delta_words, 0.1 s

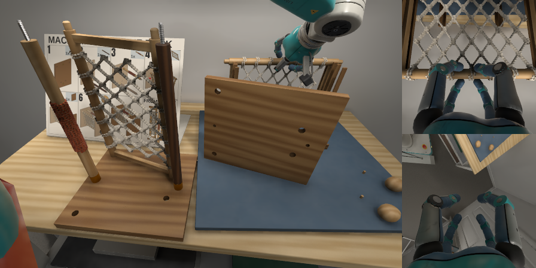R 377 -24 -44, 21 94 28, 96 -24 10, 46, tips 0 -30 123, 29 0 123, 0 30 123, -30 0 123. L 233 164 553, 1 63 78, -72 55 -43, 30, tips 0 22 121, 23 0 123, 0 -22 122, -21 0 122. Base. Head 42 37. Camera 377, 0 60 80, 100 0 0

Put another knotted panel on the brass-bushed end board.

R away 1 close 1t500500499i500500500m500500500r500500500 L up 32 away 5 ccw 1 close 15t500472481i455500462m500541466r541500466 B500500500
